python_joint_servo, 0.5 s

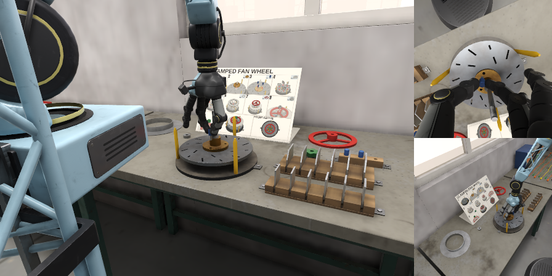R joints 33 30 21 130 -23 23 -48, 533 -120 131, 2 2 -100, 58 81 3, 8, tips 0 -19 175, 30 95 176, 0 13 178, -30 94 176. Torso joints 609. Base. Camera -234 -378 400, 88 31 -35, 31 -95 -6
arm.servo_j([0.580, 0.517, 0.362, 2.271, -0.395, 0.396, -0.846])
arm.gripper.move(0.008)
arm.move_thumb(0.000, -0.019, 0.175)
arm.move_index(0.030, 0.095, 0.176)
arm.move_middle(0.000, 0.013, 0.178)
arm.move_ring(-0.030, 0.094, 0.176)
torso.move(0.609)
base.move(0.000, 0.000, 0.000)

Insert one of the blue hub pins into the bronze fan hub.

arm.servo_j([0.542, 0.558, 0.325, 2.269, -0.422, 0.350, -0.817])
arm.gripper.move(0.000)
arm.move_thumb(0.000, -0.010, 0.171)
arm.move_middle(0.000, -0.004, 0.170)
base.move(0.000, 0.000, 0.001)
